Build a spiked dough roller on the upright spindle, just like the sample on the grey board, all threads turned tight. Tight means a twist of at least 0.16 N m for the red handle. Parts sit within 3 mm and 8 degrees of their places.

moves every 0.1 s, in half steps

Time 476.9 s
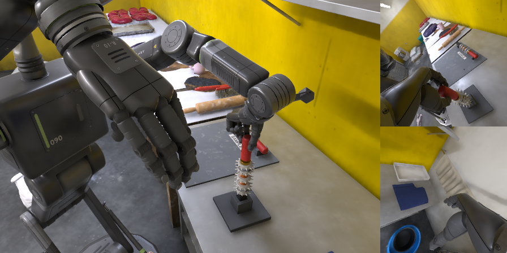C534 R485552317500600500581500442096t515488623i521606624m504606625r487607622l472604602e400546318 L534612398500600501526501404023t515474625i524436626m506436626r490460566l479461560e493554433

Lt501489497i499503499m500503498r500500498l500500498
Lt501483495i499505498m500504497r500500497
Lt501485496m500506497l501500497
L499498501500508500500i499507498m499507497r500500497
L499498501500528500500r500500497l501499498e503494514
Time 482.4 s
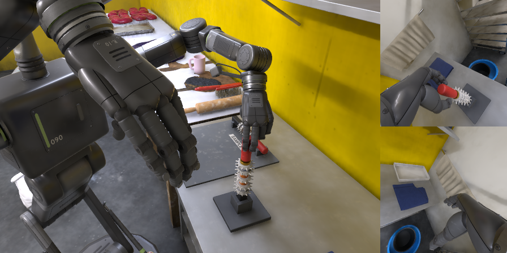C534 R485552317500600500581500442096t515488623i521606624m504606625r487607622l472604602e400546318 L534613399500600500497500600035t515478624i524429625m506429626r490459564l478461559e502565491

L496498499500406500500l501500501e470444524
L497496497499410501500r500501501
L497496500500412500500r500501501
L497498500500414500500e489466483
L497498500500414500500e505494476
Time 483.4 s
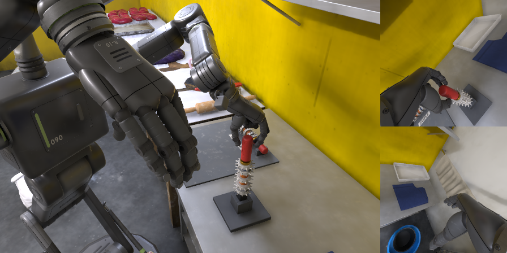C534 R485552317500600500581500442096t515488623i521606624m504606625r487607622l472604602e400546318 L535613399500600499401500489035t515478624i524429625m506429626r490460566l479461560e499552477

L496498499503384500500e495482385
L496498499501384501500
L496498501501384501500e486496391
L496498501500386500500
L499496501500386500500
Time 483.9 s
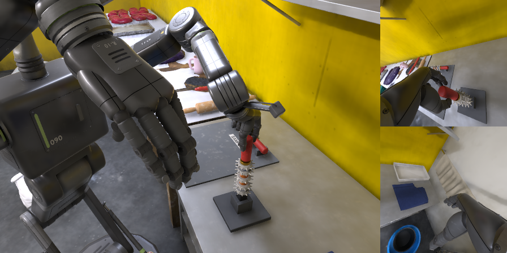C534 R485552316500600500581500442096t515488623i521606624m504606625r487607622l472604602e400546318 L534613398500600500454500411035t515478624i524429625m506429626r490460566l479461560e497550451

L499498501500390500500e498538421
L497500503501394501500e486524422
L497500503501404501500e470506423
L497496500500438500500
hold
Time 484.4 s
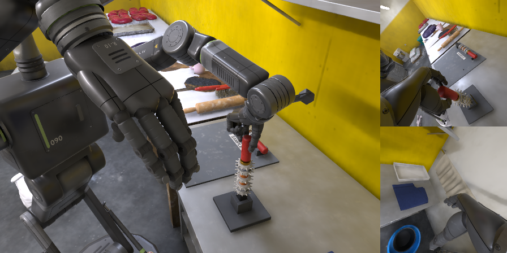C534 R485552316500600500581500442096t515488623i521606624m504606625r487607622l472604602e400546318 L534613398499600501526501403035t515478624i524429625m506429626r490460566l479461560e493555434

L497498503499496499500
L499498504
L500498503
Lt500495500i500505500m500506500
hold
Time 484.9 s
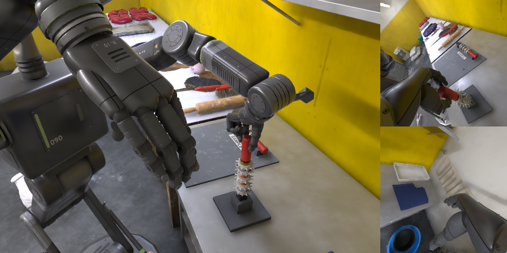C534 R485552317500600500581500442096t515488623i521606624m504606625r487607622l472604602e400546318 L534613398500600500526500404029t515476624i524432626m506432626r490460566l479461560e493555434

Lt500495500i500505500m500506500
Lt500495500i500505500m500506500
Lt501500500i500505500m500506500
Lt500501500i500506500m500501499
Lt500495499i499501500m500503499
Lt500488498i499502499m500504498r500500499l500499499
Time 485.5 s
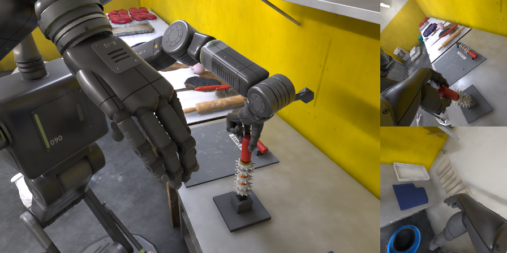C534 R485552317500600500581500442096t515488623i521606624m504606625r487607622l472604602e400546318 L534613398500600500526500404023t515475625i524438626m506437626r490460566l479461560e493555434

Lt501483496i499504498m500507498r500500497l500500497
Lt501485496i499506498m499507497l501500497
L497498503500512500500m499508497r500500497l501500497
L497498503500536500500r500500497l501499497e503488514
L499498501500564500500t501486496i499507498r500500497e507484535
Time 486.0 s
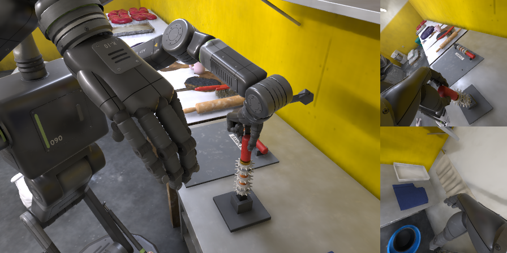C534 R485552316500600500581500442096t515488623i521606624m504606625r487607622l472604602e400546318 L534613398500600500521500402021t515473624i524437626m506437626r490460562l479461556e493553435

L499498501500590500500r500500497l500500498
L500498503500606500500t500485496r500499497l500500498
L499498501500614500500m500508497
L499498501500616500500r499499498l500499498
L499498501500614500500e521502602
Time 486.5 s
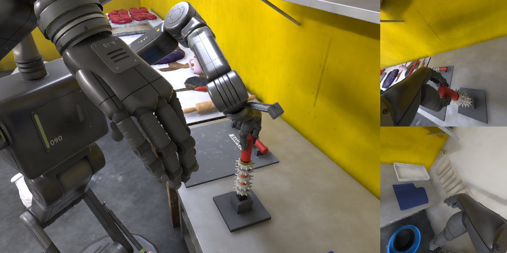C534 R485552317500600500581500442096t515488623i521606624m504606625r487607622l472604602e400546318 L534613398500600501435501424020t516473624i524437625m506437626r490459557l479460552e495546452

L499498501500616500500e528524615
L499498501500614500500t499485496r500498499l500499499
L497498503500614500500
L497498503499614501500e507536610
L497498503499612501500
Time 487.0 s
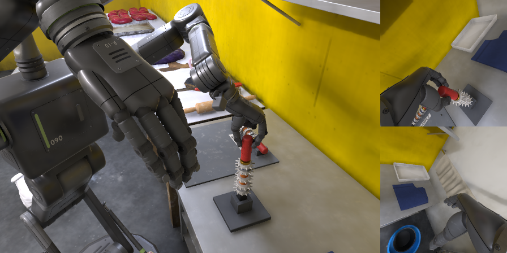C534 R485552317500600500581500442096t515488623i521606624m504606625r487607622l472604602e400546318 L534613398500600501401500513020t515473624i524437625m506437626r490457556l478459551e499553480

L499498501499608499500
L499498501499604499500e500548566
L500498503499598501500
L499498501499592501500
L500498500499592501500
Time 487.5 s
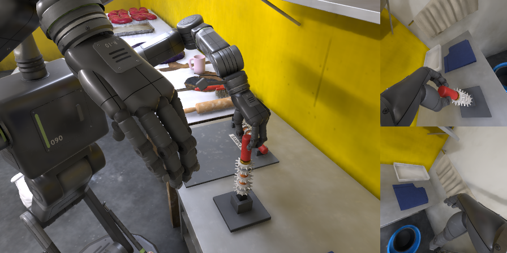C534 R485552317500600500581500442096t515488623i521606624m504606625r487607622l472604602e400546318 L534613399501600500447500585021t515473624i524437625m506437626r490457556l478459551e500564495

L500498500500592500500
L500498500501594501500
L497498500501600501500
L496498499500608500500
L496498499500612500500e524520410
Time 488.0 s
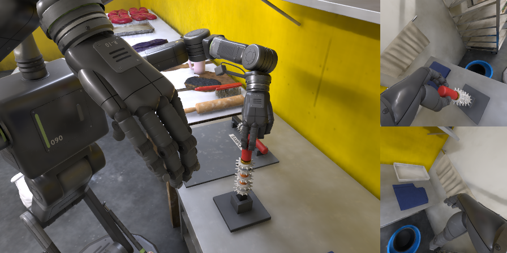C534 R485552317500600500581500442096t515488623i521606624m504606625r487607622l472604602e400546318 L535613399500600500526500597021t515473624i524437625m506437626r490457556l478459551e505574487

L497498500500616500500
L499498499500616500500e510504373
L496498499500606500500
L496498499501576499500
L496498501501546499500
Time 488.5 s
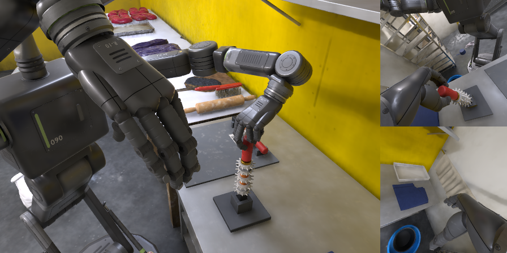C534 R485552317500600500581500442096t515488623i521606624m504606625r487607622l472604602e400546318 L535613398499600499589501545020t515473624i524438625m506437626r490457556l478459551e508575460

L497498503501530499500
L497498503501526499500
L499498501501526499500t498485496e492492460
L497500500501526499500e489476460
L496500499501528499500e484464457
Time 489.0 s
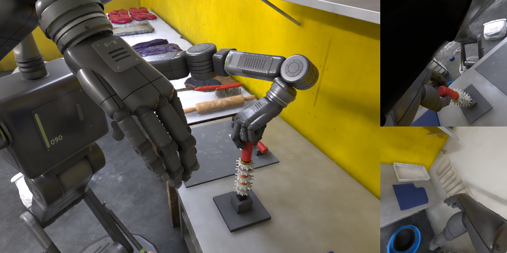C534 R485552317500600500581500442096t515488623i521606624m504606625r487607622l472604602e400546318 L534613398499600500598501518020t514473624i524438625m506437626r490457556l478459551e506574452

L497500500501526499500e480458453
L499498501500520500500e479464459
hold
hold
hold
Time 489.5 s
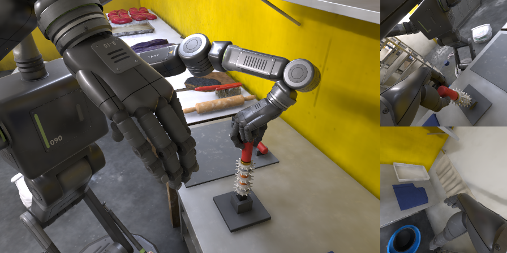C534 R485552316500600500581500442096t515488623i521606624m504606625r487607622l472604602e400546318 L534613398499600500600501504020t514473624i524438625m506437626r490457556l478459551e503567445

hold
Lt501488497i499505498m500506498
L496498501501496499500t500496499i500502499m500502499
L496498501500492500500t500501500i500499500m500499500
L496498501500486500500t500501500i500499500m500499500e507506518
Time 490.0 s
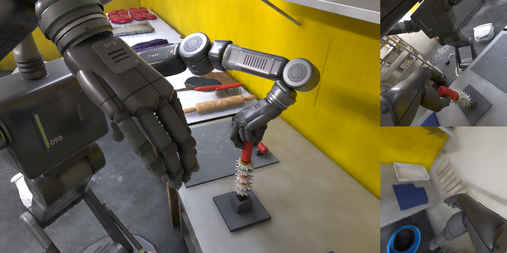C534 R485552317500600500581500442096t515488623i521606624m504606625r487607622l472604602e400546318 L534613398499600500600501508023t513474624i524437625m506436626r490457556l478459551e503566446

L497498500500472500500t500502500i500498500m500498500
L497498500500454500500t500502500i500497500m500498500e515512558
L497498503500426500500t500505500i500493500m500493500r500501501l500501501e518514596
L497498503499402499500t501504500r500503503l501503503e518516625
L499496504499390499500t501502500i500496500m500496499r500502506l500502505
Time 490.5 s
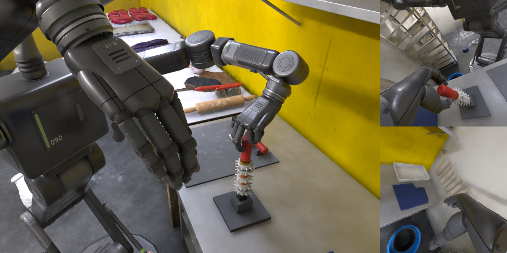C534 R485552316500600500581500442096t515488623i521606624m504606625r487607622l472604602e400546318 L534613398499600501585500552034t514479624i524430625m506429626r490459557l478460552e506569464

L497494503499386499500t501500500
L496494501499386499500t501499500r500500503l500500502
L494496497499386499500r500500502l501499503
L494498497497392500500r500500502e471468573
L496496499497400500500r500500502l500500502
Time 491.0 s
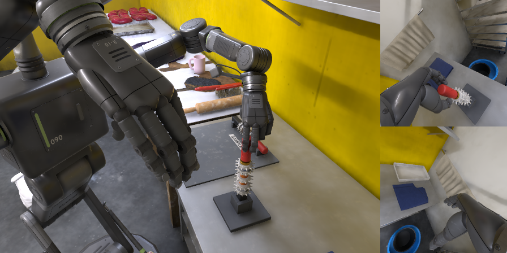C534 R485552317500600500581500442096t515488623i521606624m504606625r487607622l472604602e400546318 L534613399500600500497500600035t515478624i524429625m506428625r490460564l479460558e502565490

L497496500499406501500r500500502l500500502
L496496499500412500500r500500502e472438502
L496498499500414500500
L496498499500414500500e486460480
L497498500500412500500l500501500e506494475
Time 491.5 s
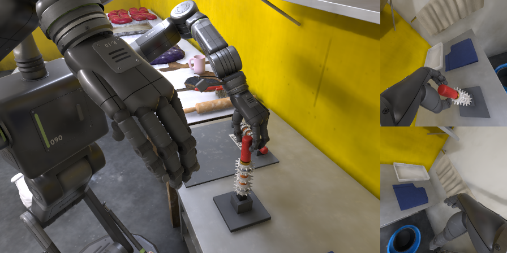C534 R485552317500600500581500442096t515488623i521606624m504606625r487607622l472604602e400546318 L534613399500600500430500571035t515478624i524429625m506428625r490460566l479460560e496552492

L499498499500406500500e520514464
L501496499499396499500e522510442
L499498499499390499500
L499496499501384499500
L496496499503386500500
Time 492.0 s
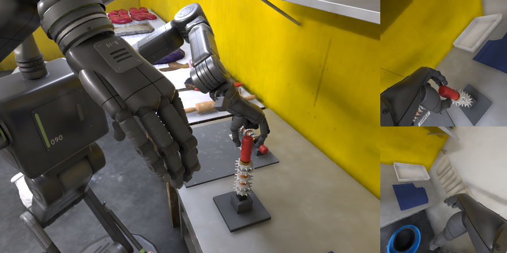C534 R485552317500600500581500442096t515488623i521606624m504606625r487607622l472604602e400546318 L535613399500600499400500499035t515478624i524429625m506428625r490460566l478461560e499552477

L496496499501386501500e493480387
L497498500500384500500
L497498500500384500500e488500392
L496500501501384501500
L497498500500386500500e491524411
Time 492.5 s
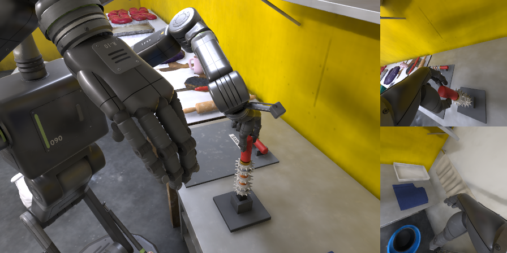C534 R485552316500600500581500442096t515488623i521606624m504606625r487607622l472604602e400546318 L534613398500600500454500411035t515478624i524429625m506428625r490460566l478461560e497550451

L499498501500390500500
L497498503503394500500e486526425
L497500503501406501500e474510425
L499496501499440499500
L499494499499476499500e488500476
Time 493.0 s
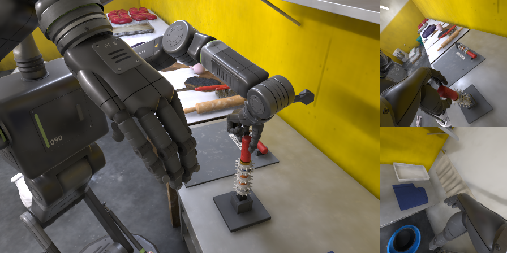C534 R485552316500600500581500442096t515488623i521606624m504606625r487607622l472604602e400546318 L534613398500600500526500403035t515478624i524429625m506428625r490460566l478461560e493554434

hold
L500498503500500500500
hold
hold
hold
Lt500497500i500503500m500502500
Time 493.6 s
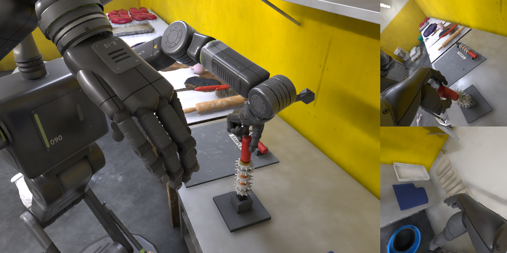C534 R485552317500600500581500442096t515488623i521606624m504606625r487607622l472604602e400546318 L534613398500600501526501404035t515478624i524429625m506428625r490460566l478461560e493555433

L496498501t500495500i500505500m500505500
Lt500495500
Lt500495500i499505500m500505500
Lt500495500i499505500m500505500
Lt500501500i500505500m500505500
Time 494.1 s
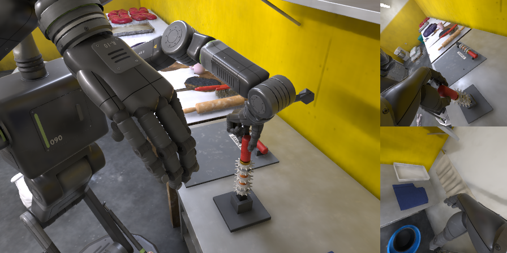C534 R485552317500600500581500442096t515488623i521606624m504606625r487607622l472604602e400546318 L534613398500600501526501404023t515473625i524435626m506434625r490460566l478461560e493554433

Lt500496499i500501500m500501500
Lt501489497i499502499m500502499r500500498l501499498
Lt501483496i499504498m500504498r500500497
Lt501485496i499506498m500505497r500500497l501499497
L499498501500504500500t501485496i499508498m500507497r500500497
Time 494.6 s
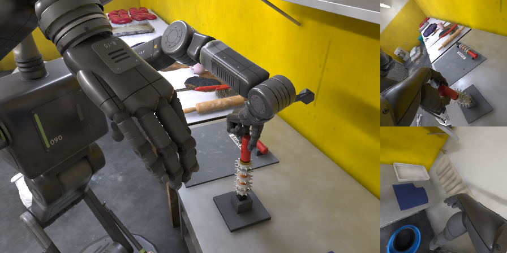C534 R485552317500600500581500442096t515488623i521606624m504606625r487607622l472604602e400546318 L534613398500600501526501404021t515471624i524435625m506435625r490460563l479460557e493554433

L497498503500524500500t501486496r500500497l500500498e504496513
L497498503500548500500r500500497l500500498e508490531
L499498504500578500500r500500497l500500498
L499498501499600499500
L499498501500612500500r500499497l500499498
